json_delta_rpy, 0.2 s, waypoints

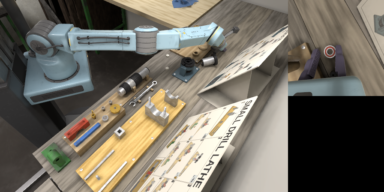R 890 -94 17, 68 17 -71, 25 -97 1, 37. Base. Camera 254 -739 636, 17 60 -78, 95 -30 -2

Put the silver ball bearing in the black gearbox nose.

{"arm": {"position": {"x": -0.1, "y": -0.1, "z": 0.2}, "grip": 0.25}, "base": {"forward": -0.1, "left": 0.0, "turn_left": 0.0}}
